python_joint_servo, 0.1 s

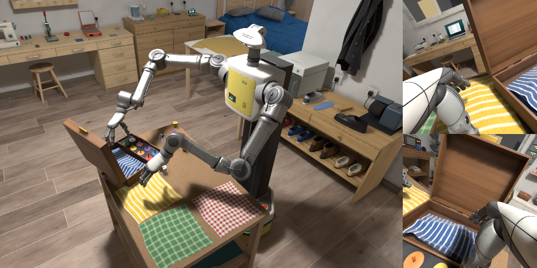R joints 70 66 -88 95 74 -24 42, 736 -273 134, -2 27 -96, 95 30 6, 104, tips 9 -10 133, 25 112 135, 7 113 135, -12 113 132. L joints 39 17 -41 97 9 -85 73, 700 44 98, 8 -25 -96, -97 -26 -1, 104, tips 9 11 133, 25 -111 135, 7 -112 135, -11 -113 131. Torso joints 732. Base. Camera 1033 958 1054, -46 -66 -59, -83 55 2
right.servo_j([1.225, 1.154, -1.539, 1.663, 1.294, -0.411, 0.728])
right.gripper.move(0.104)
right.move_thumb(0.009, -0.010, 0.133)
right.move_index(0.025, 0.112, 0.135)
right.move_middle(0.007, 0.113, 0.135)
right.move_ring(-0.012, 0.113, 0.132)
left.servo_j([0.675, 0.292, -0.710, 1.694, 0.163, -1.476, 1.269])
left.gripper.move(0.104)
left.move_thumb(0.009, 0.011, 0.133)
left.move_index(0.025, -0.111, 0.135)
left.move_middle(0.007, -0.112, 0.135)
left.move_ring(-0.011, -0.113, 0.131)
torso.move(0.732)
base.move(0.000, 0.000, 0.000)

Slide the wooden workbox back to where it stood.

right.servo_j([1.243, 1.143, -1.525, 1.528, 1.613, -0.435, 0.452])
right.move_thumb(0.008, -0.010, 0.133)
left.servo_j([0.658, 0.244, -0.716, 1.707, 0.103, -1.506, 1.347])
left.move_index(0.025, -0.113, 0.135)
left.move_middle(0.006, -0.113, 0.135)
torso.move(0.730)
